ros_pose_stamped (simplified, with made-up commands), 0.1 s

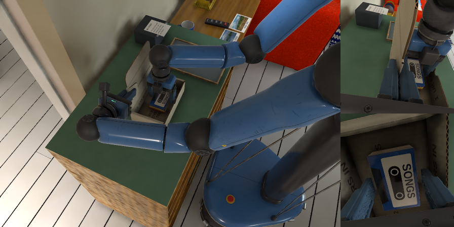R 507 41 43, 0 0 -100, -100 3 0, 76. L 582 136 156, -9 -92 -37, -100 9 3, 7. Base. Camera 261 594 903, 19 -49 -85, -93 -36 0
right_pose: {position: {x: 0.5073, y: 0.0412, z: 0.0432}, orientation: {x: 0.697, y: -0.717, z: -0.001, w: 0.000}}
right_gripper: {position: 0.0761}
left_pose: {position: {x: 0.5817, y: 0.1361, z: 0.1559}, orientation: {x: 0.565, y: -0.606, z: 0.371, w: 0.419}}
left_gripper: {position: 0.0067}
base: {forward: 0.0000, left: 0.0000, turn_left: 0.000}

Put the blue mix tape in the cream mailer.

right_pose: {position: {x: 0.5075, y: 0.0407, z: 0.0558}, orientation: {x: 0.697, y: -0.717, z: -0.001, w: 0.000}}
left_pose: {position: {x: 0.5817, y: 0.1361, z: 0.1558}, orientation: {x: 0.566, y: -0.606, z: 0.369, w: 0.419}}
left_gripper: {position: 0.0000}
base: {forward: 0.0000, left: -0.0001, turn_left: 0.000}
